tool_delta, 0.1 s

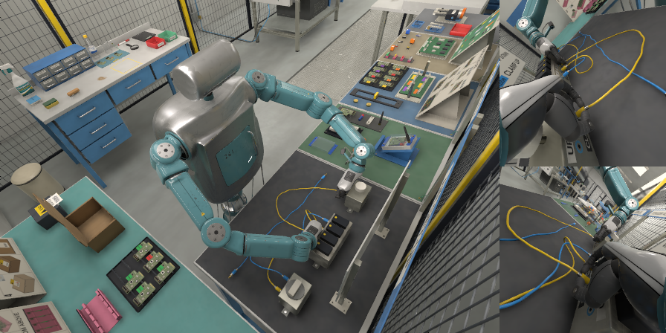R 126 1021 514, 10 98 19, 60 -21 77, 3, tips 18 33 107, 19 59 108, 7 44 63. L 281 1021 702, -3 100 2, 62 0 79, 3, tips 18 -33 106, 18 -59 107, 6 -44 63. Base. Camera 1056, -9 74 66, 99 13 0

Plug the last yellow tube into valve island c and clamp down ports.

R507500501500500500497t502517491i503485490m500499507 L508500501500500500497t501486493i503513494m500501506
